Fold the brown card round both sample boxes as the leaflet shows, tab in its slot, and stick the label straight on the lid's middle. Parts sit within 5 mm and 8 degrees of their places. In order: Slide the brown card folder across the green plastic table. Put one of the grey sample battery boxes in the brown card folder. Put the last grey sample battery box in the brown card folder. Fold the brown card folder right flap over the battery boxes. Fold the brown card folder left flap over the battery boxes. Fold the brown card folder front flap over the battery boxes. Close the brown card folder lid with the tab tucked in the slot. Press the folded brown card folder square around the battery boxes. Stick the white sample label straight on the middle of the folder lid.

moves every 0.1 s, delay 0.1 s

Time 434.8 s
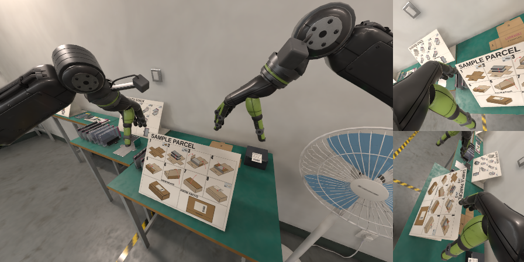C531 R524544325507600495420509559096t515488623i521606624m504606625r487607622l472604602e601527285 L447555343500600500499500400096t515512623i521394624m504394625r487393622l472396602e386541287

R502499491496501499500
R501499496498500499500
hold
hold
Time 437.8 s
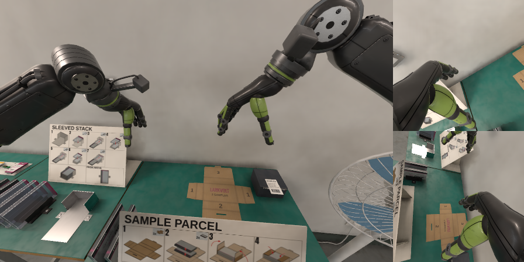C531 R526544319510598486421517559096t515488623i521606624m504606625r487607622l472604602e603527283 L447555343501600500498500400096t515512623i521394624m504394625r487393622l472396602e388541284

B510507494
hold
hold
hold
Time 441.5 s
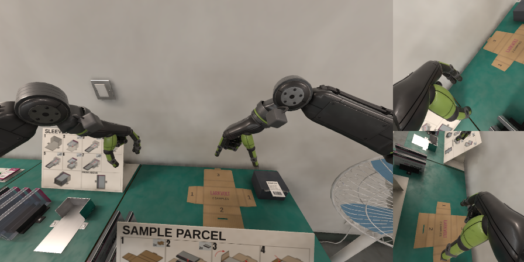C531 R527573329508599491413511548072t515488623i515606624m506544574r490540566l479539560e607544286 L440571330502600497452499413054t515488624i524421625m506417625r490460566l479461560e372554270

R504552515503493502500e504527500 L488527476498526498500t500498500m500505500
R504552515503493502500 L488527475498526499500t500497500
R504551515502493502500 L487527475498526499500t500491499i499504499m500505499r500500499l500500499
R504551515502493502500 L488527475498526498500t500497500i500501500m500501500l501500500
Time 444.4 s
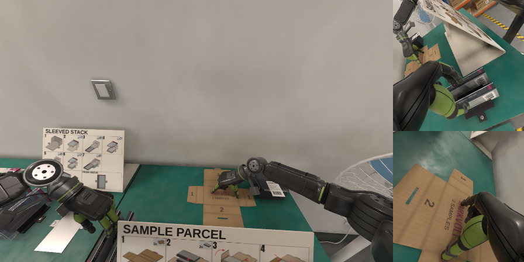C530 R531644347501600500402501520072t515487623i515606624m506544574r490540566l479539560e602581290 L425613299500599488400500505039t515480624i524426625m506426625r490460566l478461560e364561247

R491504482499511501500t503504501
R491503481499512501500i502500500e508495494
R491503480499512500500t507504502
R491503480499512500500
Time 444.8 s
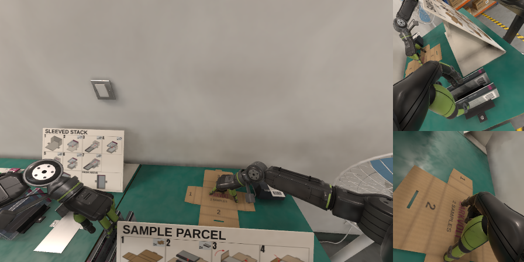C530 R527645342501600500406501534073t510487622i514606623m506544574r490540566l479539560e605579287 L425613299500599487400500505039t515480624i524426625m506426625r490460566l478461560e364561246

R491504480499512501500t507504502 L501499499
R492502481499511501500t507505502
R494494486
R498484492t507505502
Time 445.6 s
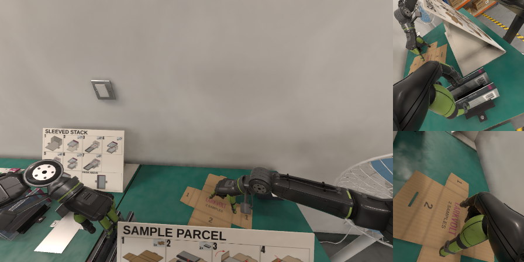C531 R526636332500600500414500552066t519491624i516602625m506544574r490540566l479539560e611575282 L425614299500599487400500505039t515480624i524426625m506426625r490460566l478461560e364561246

R538472483500499501500
R539476483500498502500
R542481482501496504500
R544486481503494506500
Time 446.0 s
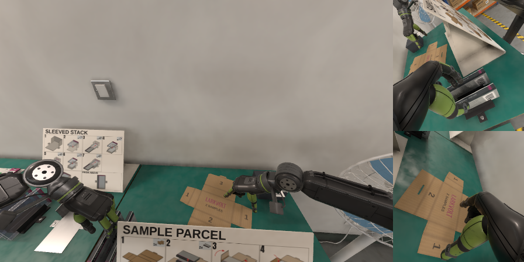C530 R539626327499600500414499551070t516488623i516602625m506544574r490540566l479539560e622568268 L425613299500599487400500505039t515480624i524426625m506426625r490460566l478461560e364561246

R546490481504493507500
R543491482504493507500
R527494488
R509498496
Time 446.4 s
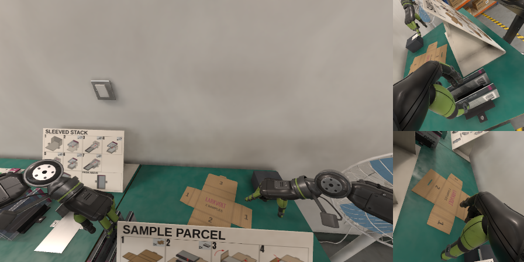C530 R559620318488599505410487542070t516488623i516602625m506544574r490540566l479539560e629564247 L425613299500599487400500505039t515480624i524426625m506426625r490460566l478461560e364561247

hold
hold
hold
hold
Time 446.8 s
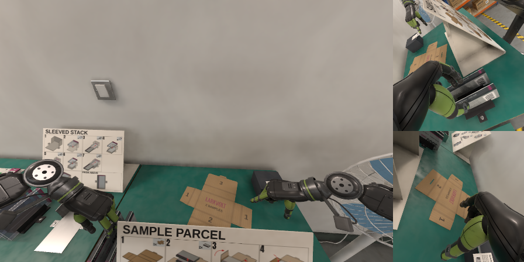C530 R562619317488599505410487541070t516488623i516602625m506544574r490540566l479539560e630563245 L425613299500599487400500505039t515480624i524426625m506426625r490460566l478461560e364561246

hold
hold
hold
hold
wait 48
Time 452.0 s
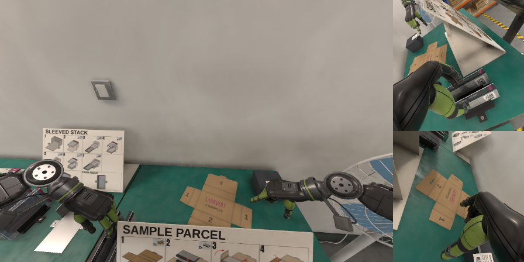C530 R561619317488599505410487541071t516488623i516604624m506544574r490540566l479539560e630563245 L425613299500599487400500505039t515480624i524426625m506426625r490460566l478461560e364561247

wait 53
L500500500t500498500i500501500m500501500
L498507501t500495500i500505500m500505500
L496515503500501500500t500495500
L497518502t500495500i500505500m500505500
L499516501t500496500i500505500m500505500
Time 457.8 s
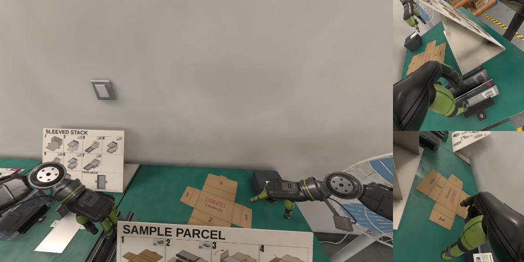C530 R561619317488599505410487541071t516488623i516604624m506544574r490540566l479539560e630563246 L424617300499599487400500506031t515477624i524430625m506430625r490460566l478461560e364562247

L500513500t500496500i500505500m500505500
L500510499t500496500i500505500m500505500
L500507499t500495500i500505500m500505500
L500504499t500495500i500505500m500505500
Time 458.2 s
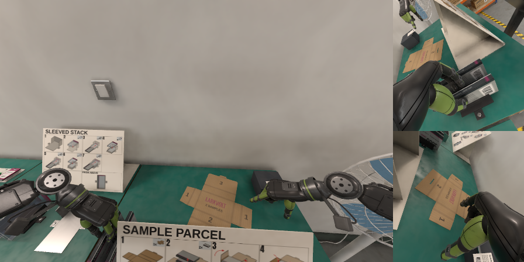C530 R561619317488599505410487541071t516488623i516604624m506544574r490540566l479539560e630563245 L424623300499599487400500506020t515471625i524436625m506437625r490460566l478461560e364563248

Lt500496500i500505500m500505500
Lt500495500i500505500m500505500
Lt500495500i500505500m500505500
Lt500500499m500500499
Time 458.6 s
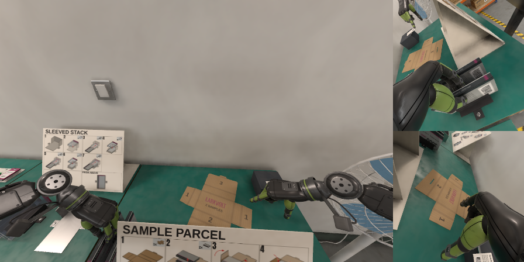C530 R561619317488599505410487541071t516488623i516604624m506544574r490540566l479539560e630563245 L424624300499599487400500506010t515467625i524442626m506442626r490460566l478461560e364563248

Lt500491497i499503498m500504497r500500499l501500499
Lt501483494i498506497m500507496r500500497l501500497
Lt502477492i498508496m500509496
Lt502479493i498509497r500500497l501500497
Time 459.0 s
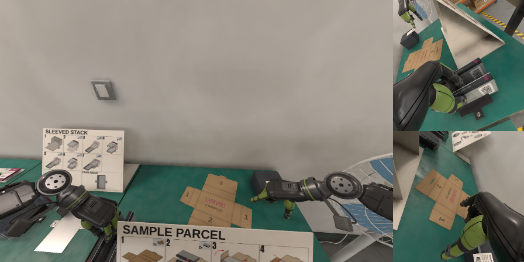C530 R561619317488599505410487541071t516488623i516604624m506544574r490540566l479539560e630563245 L424624300499599487400500506008t515466624i523443625m506443625r490460564l479461558e364563248

Lm499510496r500500497l501500497
Lt502481493r500500497
Li499510496r500500497l500500498
L499499499r500500497l500500498
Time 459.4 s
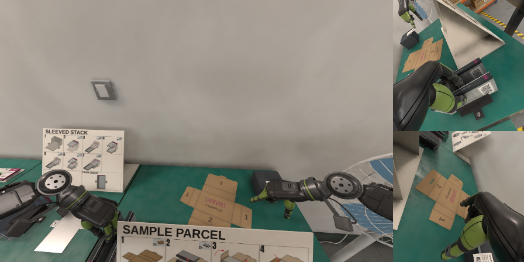C530 R561619317488599505410487541071t516488623i516604624m506544574r490540566l479539560e630563245 L424624300499599487400500506008t515465624i523442625m506443625r490460561l479461555e364563248

hold
Lr500499498l500499498
hold
hold
Lr499499499l500499499
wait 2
Lr500499499l500499499
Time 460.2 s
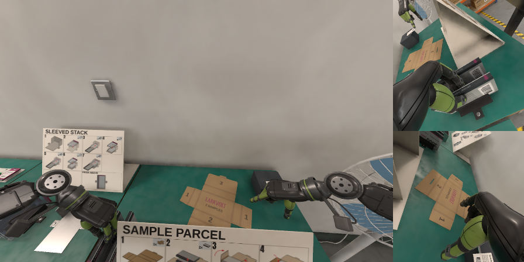C530 R561619317488599505410487541071t516488623i516604624m506544574r490540566l479539560e630563245 L423624300499599487400500506007t515465624i524443625m506443625r490458557l478459551e364563248

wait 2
R500500499t499516501i499488501 L500495500
Rt499517500 L500487500
Rt500515497i500488499 L500471503501498500500
Rt500510491i500489489 L500456508501496499500
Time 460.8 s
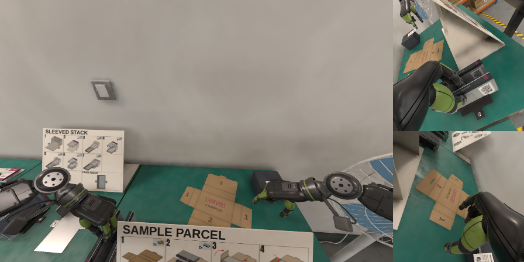C530 R561619317488599505410487541050t515503624i515593625m506544574r490540566l479539560e630563245 L423621300499599487400500506007t515465624i524443625m506443625r490458556l478458551e364563248

Rt501511484i501487482 L499454518501492498500
R501500500t501510486i501489485 L499459529501488497500
Rt501511491i501490492 L501466535502485496500
Rt501510497i501490499 L503470537503484496500e503498516
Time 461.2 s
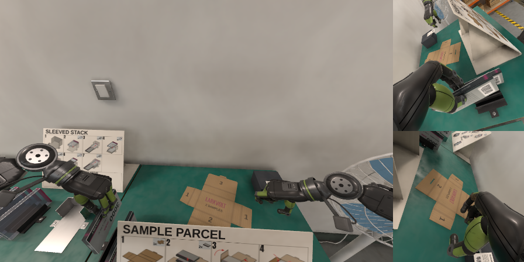C530 R562620317488599505410487541029t516516608i516577608m506544574r490540566l479539560e630563246 L423602310505599490400504492007t515465624i524443625m506443625r490458556l478458551e364561249

Rt501511499i501489500 L509476535503484496500e504499517
R500499499t500504498i501496498m500500499r500500499l500500499 L516482533503483496500e504499516
Rt500498500i501496500m500499500r500500499 L525490527503483496500
Rt500501500i500497499m500500501 L532496521503484497500
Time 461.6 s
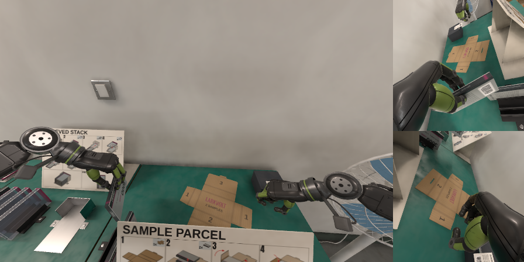C530 R562620317488599505410487541014t517526606i517567607m506544574r490540566l479539559e630563245 L428593325513599496406511468007t515465624i524443625m506443625r490458556l478458551e366561256

Rt500506498i502488496m500500498r500500498l500500498 L541503514503485497500
Rt500502500i500499500m500501500r500500501l500500501 L548508511503486496500
Rt500504499i500497500r500500501l500500501 L551512507503486497500
Rt501500502i499506503 L552513506503486497500
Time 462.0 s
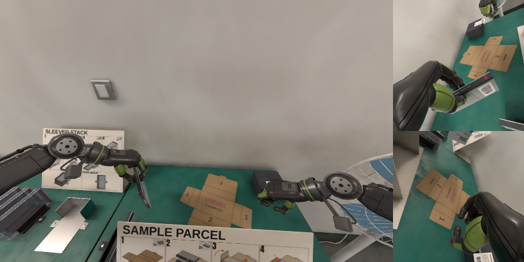C530 R562620317488599505410487541008t517528605i518561606m506544573r490540565l479539559e630563245 L446596332517598502416516449007t515465624i524443625m506443625r490458556l478458551e369563263

Rm500500501 L554513505503487496500
Rt500499501 L554514504503487496500e520509533
L554514504503487497500e525509537
L554513505503487497500e531516539
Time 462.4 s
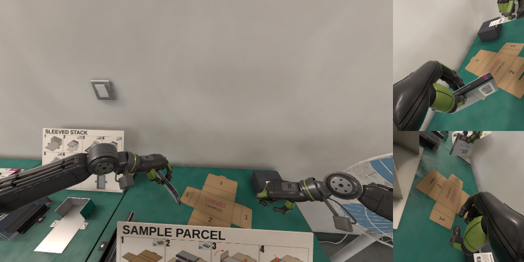C530 R562620317488599505410487541010t518529607i518565608m506544574r490540566l478539560e630563245 L466601335520598508427521435007t515465624i524443625m506443625r490458556l478458551e375566276

L554512505503487496500
L554513504503486496500
L554513505503486496500
L552513505503487497500
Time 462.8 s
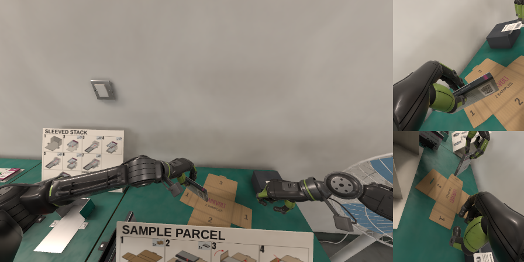C531 R562619317488599505410487541010t517529607i518565608m506544574r490540566l478539560e630563245 L492607338523596517444527422007t515465624i524443625m506443625r490458556l478458551e391575292

L547514504503488497500
L540516503503489497500e546522515
L533517502502491498500
L527518502502493499500
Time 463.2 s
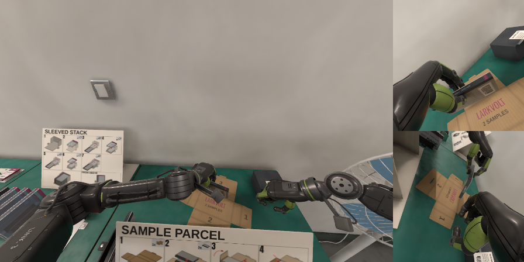C531 R561619317488599505410487541010t517529607i518565608m506544574r490540566l478539560e629563245 L512614341524594524459532415007t515465624i524443625m506443625r490458556l478458551e412586302

L517521501501496499500
L506521499501498499500
L500513499
hold
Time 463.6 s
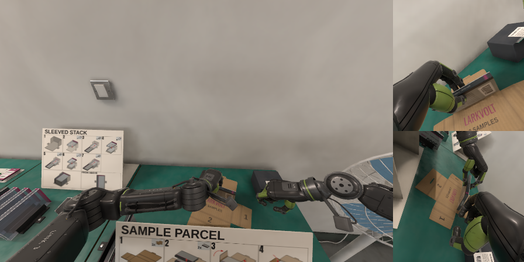C531 R561619317488599505410487541010t517529607i518565608m506544574r490540566l478539560e629563245 L518623342523594526464533413007t515465624i524443625m506443625r490458556l478458551e421593302

L499499499
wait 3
R498499499 L498498499
hold
hold
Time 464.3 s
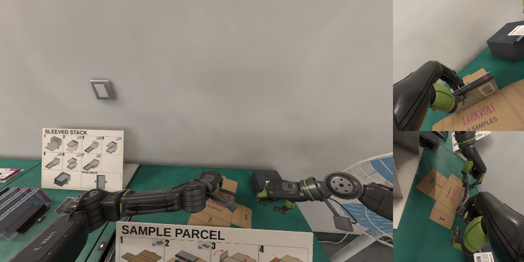C531 R561619317488599505410487541010t517529607i518565608m506544574r490540566l478539560e629563245 L518623342523594526464534413007t515465624i524443625m506443625r490458556l478458551e421594302

hold
L499503498502500500500
L499506496504499500500
R498498499 L499504496504499500500
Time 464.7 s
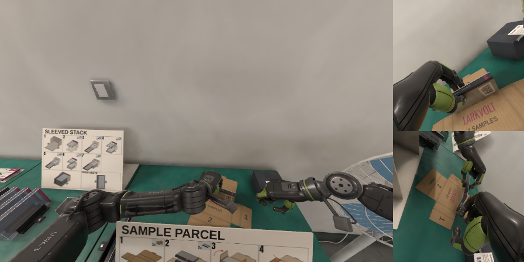C531 R561620317488599505410487541010t517529607i518565608m506544574r490540566l478539560e629563245 L518624342523593528464535413007t515465624i524443625m506443625r490458556l478458551e421594301

L499500498502500500500
hold
hold
L499498501497498499500t502485495i498507498m500507497r500499500
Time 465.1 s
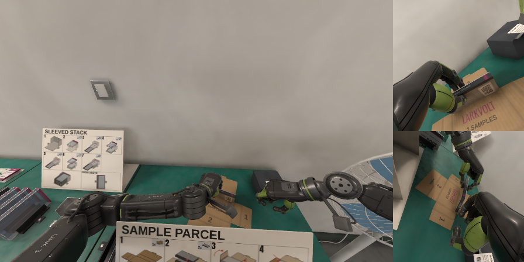C531 R561619317488599505410487541010t517529607i518565608m506544574r490540566l478539560e629563245 L518625341523592531465537414007t515465624i524443625m506443625r490458556l478458551e421596301

L498498502495497499500t501495499i499502499m500503499
L498499498497502500500t500501500i500499500m500499500r500501500
L498500494500509502500t500503500i501497500m500497500r500501500e490491502
R499499499 L498502491502516503500t500505500i501495500m500495500
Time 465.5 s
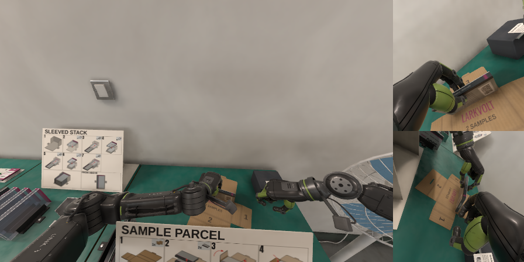C531 R561619317488599505410487541010t517529607i518565608m506544574r490540566l478539560e629563245 L517625341523594526463533413011t515467625i524441625m506442626r490458556l478458551e421595301

L498504489502520503500t500516499i501483499m500483499r500500503l500501504
L498507487503522503500t500522500i500478500m500477500r500501504l500501503
L498509486503521502500t500517500i499482500r500501507l501502506
L499510486503519501500l500501503
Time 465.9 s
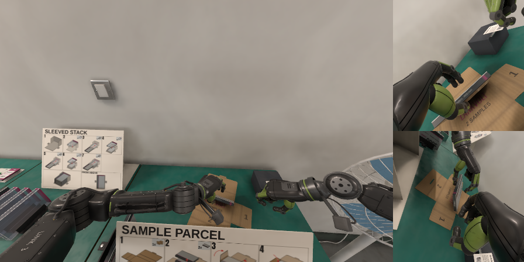C531 R561619317488599505410487541010t517529607i518565608m506544574r490540566l478539560e629563245 L517628337526594523438534429048t516485625i525422625m506422625r490459560l478459554e414591301

L500511487503517501500r500500504l500500503
L501512489503514500500r500500502l500500502e494494500
L501513491503511500500r500500502
L500512493502506499500
